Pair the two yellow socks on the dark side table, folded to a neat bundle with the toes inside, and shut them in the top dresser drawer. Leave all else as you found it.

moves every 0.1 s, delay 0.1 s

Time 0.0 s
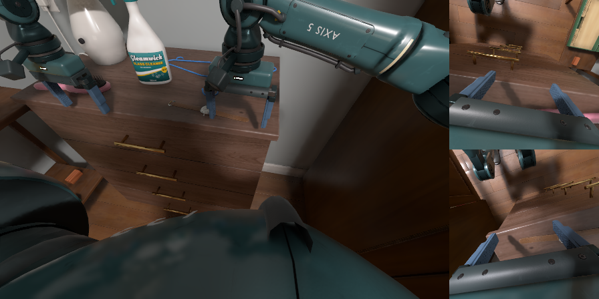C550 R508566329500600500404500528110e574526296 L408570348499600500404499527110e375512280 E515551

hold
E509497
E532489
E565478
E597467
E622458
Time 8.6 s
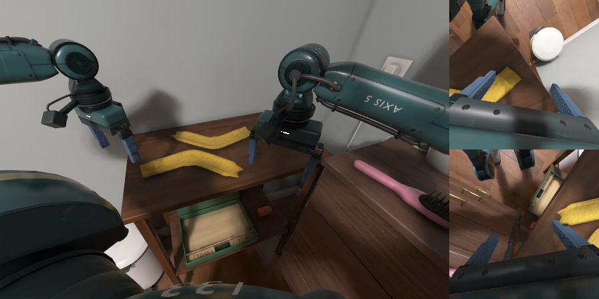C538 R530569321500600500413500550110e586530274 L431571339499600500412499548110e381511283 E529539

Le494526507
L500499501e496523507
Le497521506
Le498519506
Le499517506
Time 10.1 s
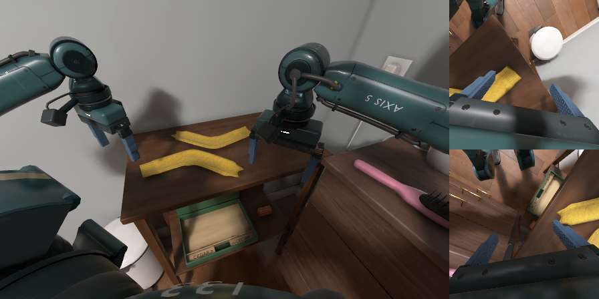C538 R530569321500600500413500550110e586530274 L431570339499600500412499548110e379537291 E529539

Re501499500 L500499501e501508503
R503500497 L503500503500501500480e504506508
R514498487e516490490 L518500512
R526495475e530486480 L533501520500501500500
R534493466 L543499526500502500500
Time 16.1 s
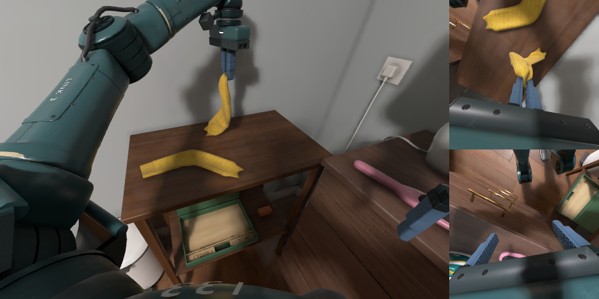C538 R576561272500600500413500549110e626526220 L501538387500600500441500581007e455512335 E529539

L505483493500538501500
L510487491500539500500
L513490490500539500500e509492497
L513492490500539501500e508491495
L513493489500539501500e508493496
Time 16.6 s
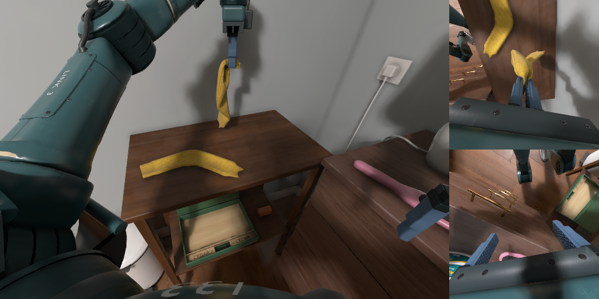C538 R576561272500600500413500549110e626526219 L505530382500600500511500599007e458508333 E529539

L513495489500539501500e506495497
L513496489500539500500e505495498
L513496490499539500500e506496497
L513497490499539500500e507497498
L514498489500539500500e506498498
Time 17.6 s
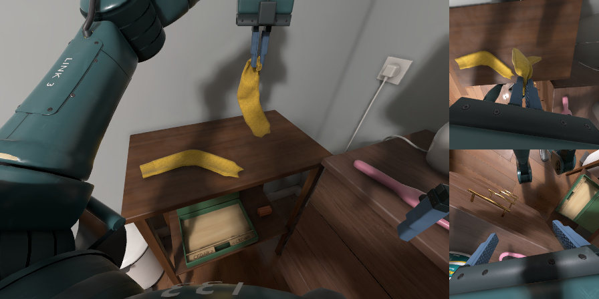C538 R576561272500600500413500549110e626526220 L521527369500600500600500495007e465501329 E529539

L517502487500539500500e508501500
L519505485500539500500e509501500
L519506484500538500500
L513505489499525500500
L505502496500509500500
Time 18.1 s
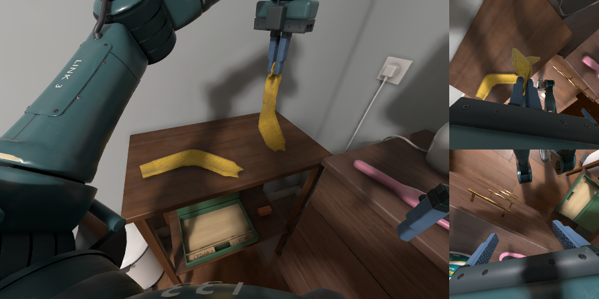C538 R576561272500600500413500549110e626526219 L530529362500600500572500430007e469502328 E529539

L501500500500501500500
hold
L500500500500500500500
hold
hold
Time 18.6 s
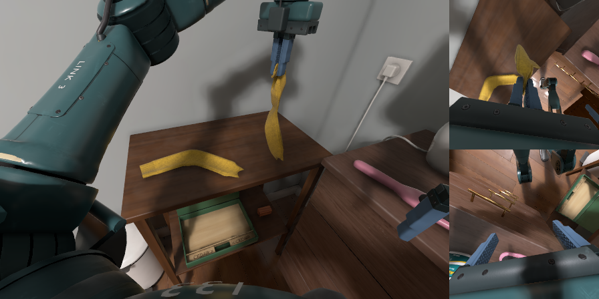C538 R576561272500600500413500549110e626526219 L531529361500600500569500428007e470503328 E529539

hold
L484507497
L468516493
L460520492
L460521492e451511507
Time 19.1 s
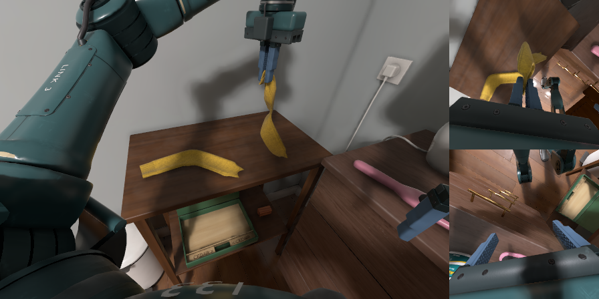C538 R576561272500600500413500549110e626526219 L522534359500600500569500428007e460505331 E529539

L460522492e452512503
L459523491e454514500
L461524491
L462524492
L462525493
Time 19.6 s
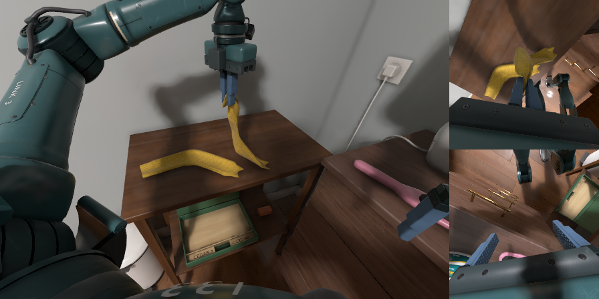C538 R576560272500600500413500549110e626526219 L502545355500600500569500428007e434512333 E529539

L462526492
L462526492
L463526493
L464527493
L464527493
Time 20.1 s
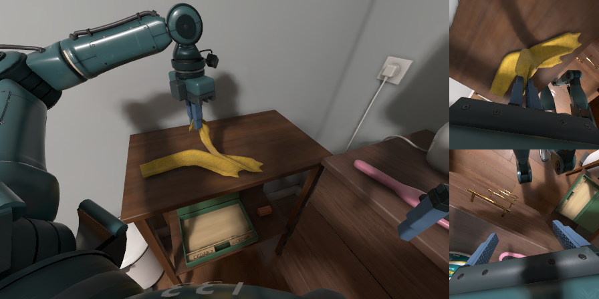C538 R576560272500600500413500549110e626526219 L479561351500600500570500428007e412523328 E529539

L464528492
L465528493
L465529493
L466529493
L467529493
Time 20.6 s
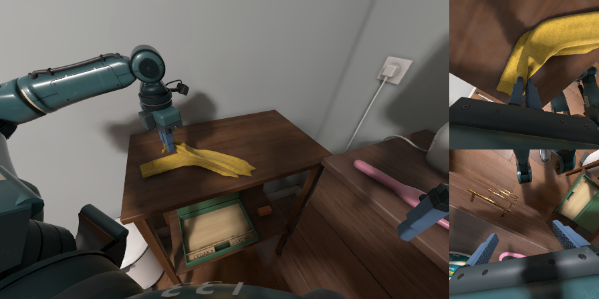C538 R576560272500600500413500549110e626526219 L459577347500600500570500428007e394533315 E529539

L469528494
L475523495
L481518496500500500540
L490510498500500500540
L497504500500500500540
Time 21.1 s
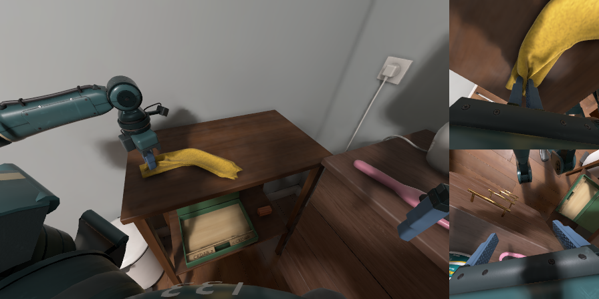C538 R576560272500600500413500549110e626526219 L444589344500600500570500428013e384539302 E529539

L500501501500500500532
hold
hold
hold
hold
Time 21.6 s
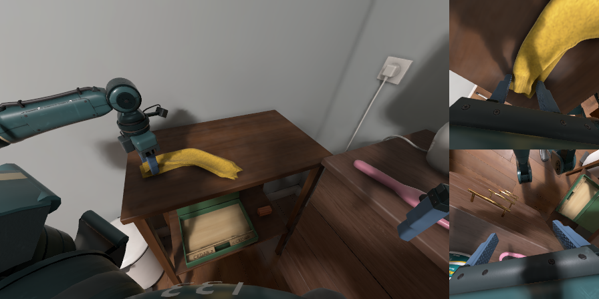C538 R576560272500600500413500549110e626526219 L444590344500600500570500428050e383539301 E529539

hold
L505483499500498501540
L511468499502493502500
L523468500505480506500
L533476500508468510500e530481539
L536483500511463511500
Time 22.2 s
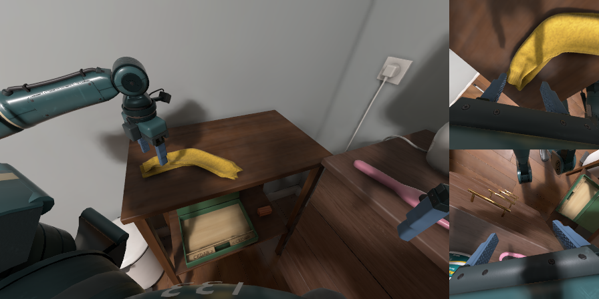C538 R576560272500600500413500549110e626526220 L452578344493600505583508445073e388537307 E529539

L534488499514461509500
L533494499515462508500
L533496500517463507500e548477531
L533498500519464505500e551466523
L533499499521465504500e556459516
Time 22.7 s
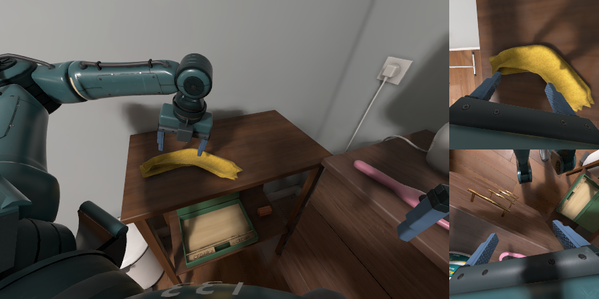C538 R576561272500600500413500549110e626526219 L471574343468593518594529518090e412525328 E529539

L533502499522465504500e562459510
L535505500524466503500e568464505
L538508500526468502500e572477502
L541512500526471501500e572494501
L540516499518481500500e560506500
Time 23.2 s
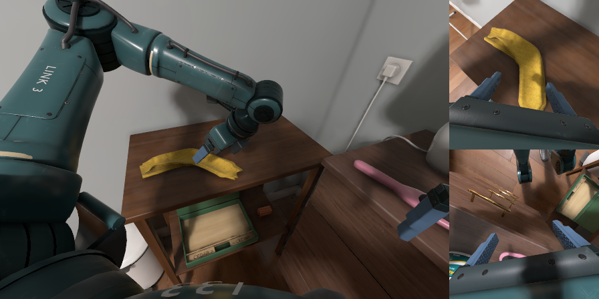C538 R576561272500600500413500549110e626526220 L491576343446578530560511579090e448506332 E529539

L535516499509492499500
L520510499503498499500
L507503500
hold
hold
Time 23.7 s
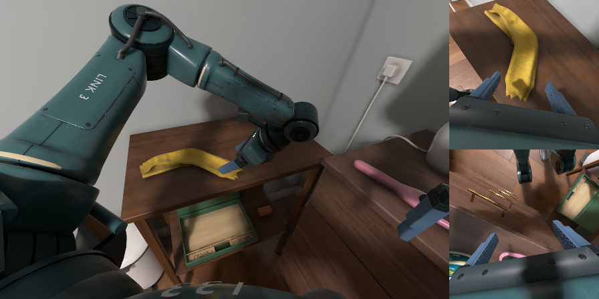C538 R576561272500600500413500549110e626526219 L503581343442574533549500587090e468509332 E529539

L499512498500500500500
L498523496
L498523497
L499517499500500500460
L500510500500500500460
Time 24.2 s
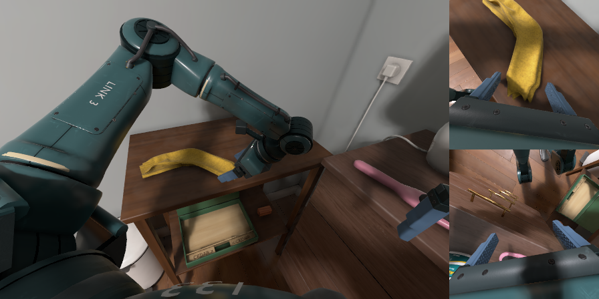C538 R576561272500600500413500549110e626526219 L503589342442574533549500587090e469513333 E529539

L500505500500500499460
L500505502500500499460
L501505503500500499460
L500505502500500499460
L499505501500500499460
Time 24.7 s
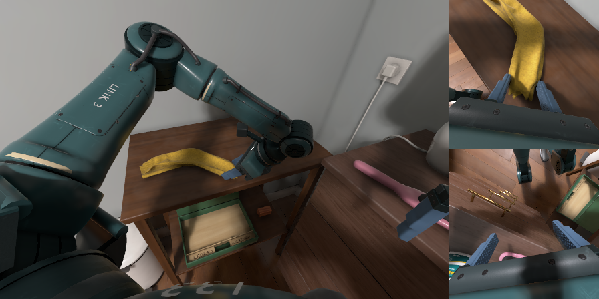C538 R576561272500600500413500549110e626526220 L503590342441574533549501587049e470514334 E529539

L499505502500500499490
L499505503500501499490
L498505502500500499473
L499505502500500499500
hold
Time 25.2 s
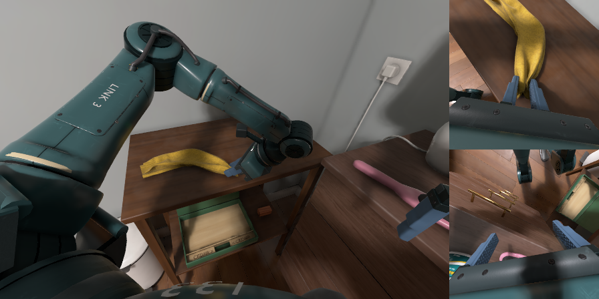C538 R576561272500600500413500549110e626526220 L503590341441574532549501587019e470514334 E529539

hold
hold
L498503503500500498500
L494494504499499490497
L489484506497498482500
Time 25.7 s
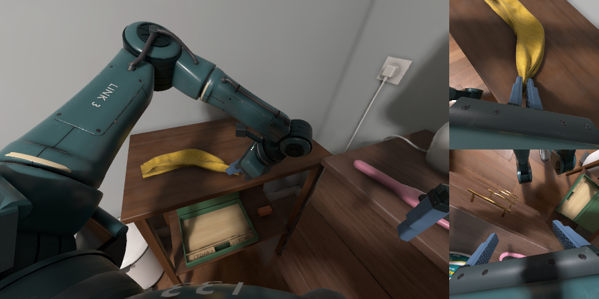C538 R576561272500600500413500549110e626526220 L503590341443576532549499587008e469514334 E529539

L486477506495497476500e434484499
L485476507494495472500
L484479508492495471500
L483484508491495472500
L482488509491494472500
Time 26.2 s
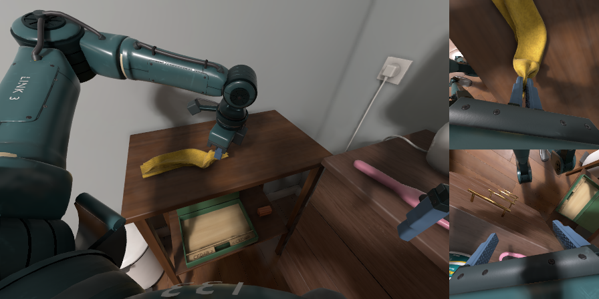C538 R576560272500600500413500549110e626526219 L494579346485597519538488592007e433511332 E529539

L480491509491494472500
L478497509490495472500
L478504509489495472500
L478511510488494472500
L479515509488495474500
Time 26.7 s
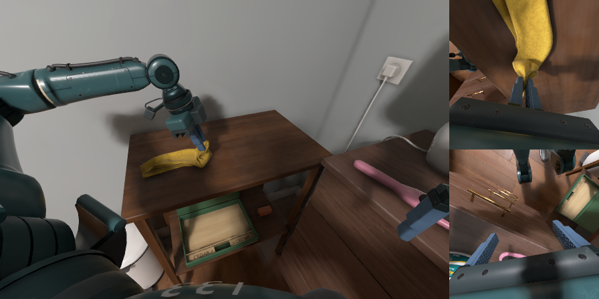C538 R576561272500600500413500549110e626526219 L483577351537593501522491597007e399528319 E529539

L481517507489496478500
L485517506492497483540
L492512503496498490540
L498505500498500497537
hold
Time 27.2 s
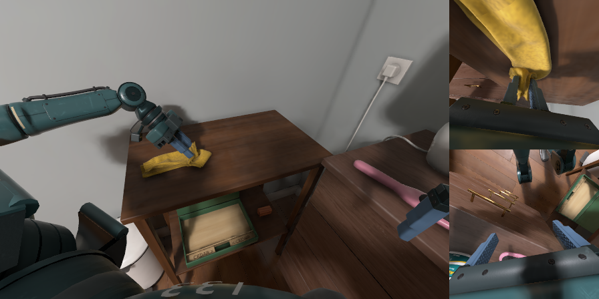C538 R576561272500600500413500549110e626526219 L475585354564576491514500599026e387538306 E529539

L500500500
hold
hold
hold
hold
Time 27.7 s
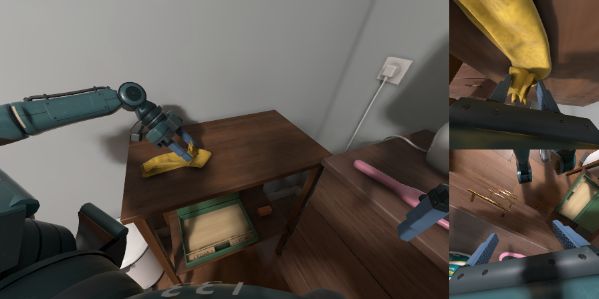C538 R576561272500600500413500549110e626526219 L475585354563577490515500599050e387538307 E529539

L491488501500496501540
L480478502500491502500
L468484496500482503500
L460497489500473503500e478526451
L457503484500469502500
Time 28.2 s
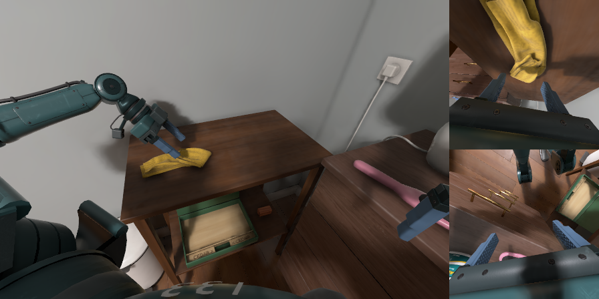C538 R576561272500600500413500549110e626526219 L464578353561579504494500600076e382541299 E529539

L458505482500471500500
L463507482500479499500
L470507484500488499500e498516458
L483505491500495500500e500511477
L495502497
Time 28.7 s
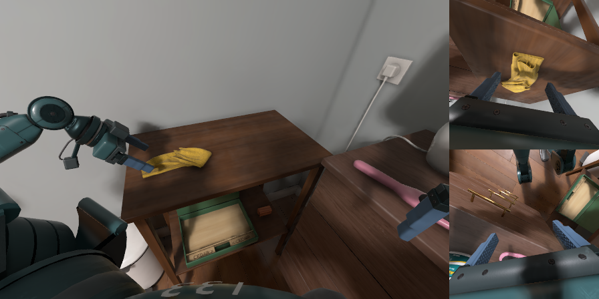C538 R576560272500600500413500549110e626526220 L444581344555579528455500589090e375554268 E529539

hold
hold
L502511500
L504522500
L503522500
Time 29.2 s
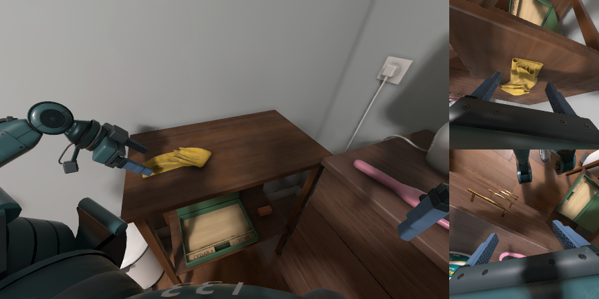C538 R576560272500600500413500549110e626526220 L444583344555579528455500589090e375555267 E529539

L501517500500500500460
L500510500500500500460
L500503500500500500460
L499503502500499500460
L499503502500499500460
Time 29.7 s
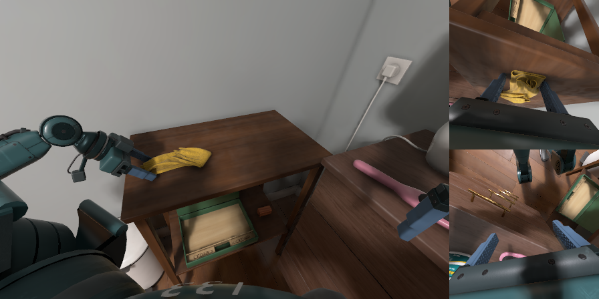C538 R576560272500600500413500549110e626526220 L445590343555579527455500589065e375555266 E529539

L501503500500500501460
L501503500500500501490
L500503501500500500490
L500503501500500500490
L501503500500500501490
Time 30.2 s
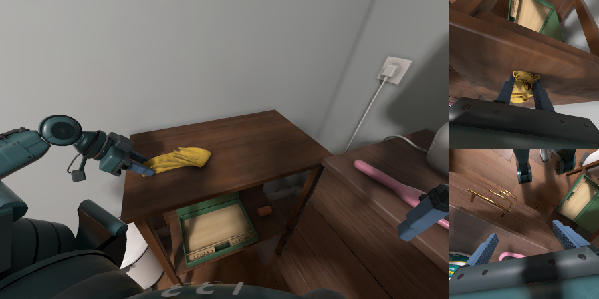C538 R576560272500600500413500549110e626526220 L445590343555579527455500589036e375555265 E529539

L501503501500500501490
L500503502500500500490
L499503503500499500490
L499503503500499500491
L500503502500500500497
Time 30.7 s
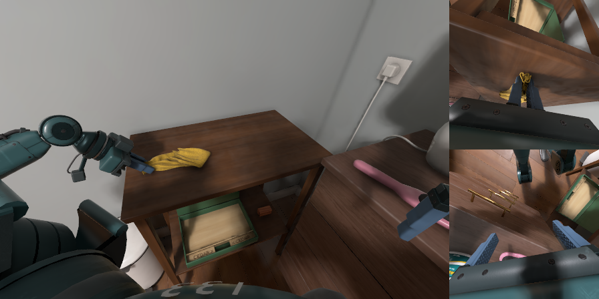C538 R576560272500600500413500549110e626526220 L445590343555579527455500589010e375555266 E529539

hold
hold
L502499502499500505500
L506488503497501513497e499489527
L511478504495502520500e503480549
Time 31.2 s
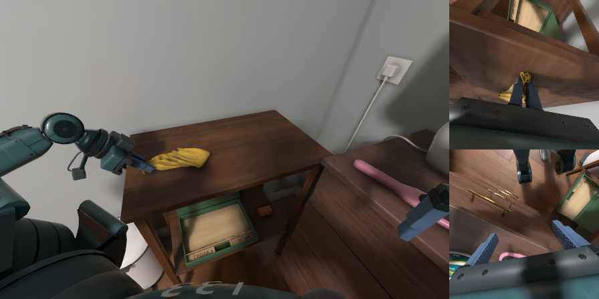C538 R576560272500600500413500549110e626526219 L445589344551582526455499590006e375554267 E529539

L513475506494503526500
L515478507493503529500
L516480508492503529500
L517483509491504529500
L519486509490504529500
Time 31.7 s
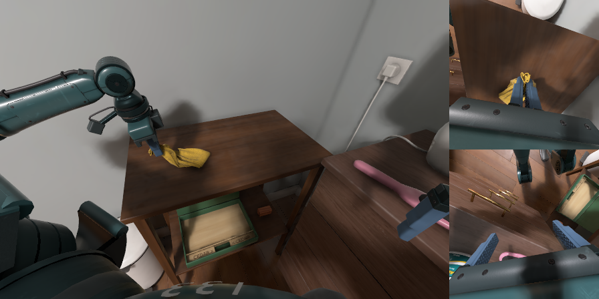C538 R576560272500600500413500549110e626526220 L453578347511598514463491592006e384539302 E529539

L521491509490504528500e558470556
L523498509490504528500e563472547
L524503509489504528500e569472539
L526509509488504528500e574472530
L524513509489503525500e575477521
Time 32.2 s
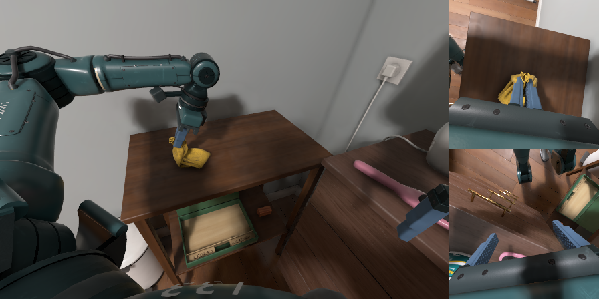C538 R576561272500600500413500549110e626526219 L466576352453588493475495597006e417523330 E529539

L521515508491503520500e566489513
L515512505494502514540e547498507
L507507502498501506540e521502503
L502503501500501501537e504502501
hold
